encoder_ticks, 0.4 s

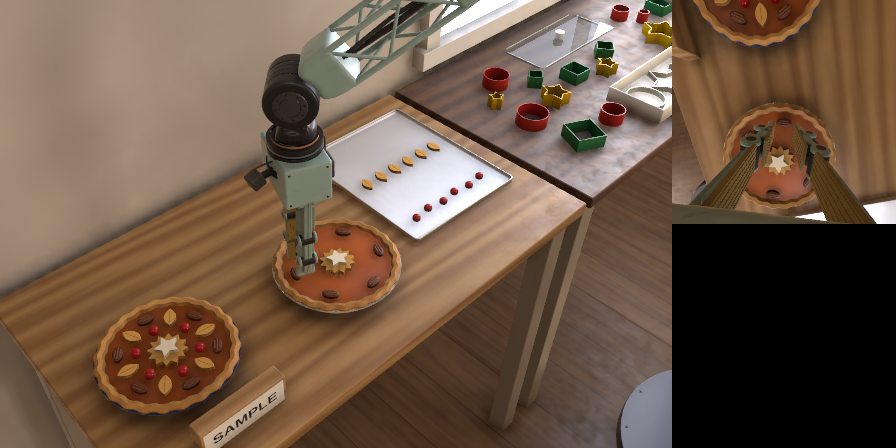R joints 44 57 73 0 51 -24, 719 -671 81, 0 0 -100, -34 -94 0, 35. Torso joints 155. Camera 1292 67 998, -49 -55 -67, -74 67 -1
2552,2693,2874,2048,2623,1771,35,155

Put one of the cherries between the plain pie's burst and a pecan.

2590,2627,2996,2047,2570,1677,29,155
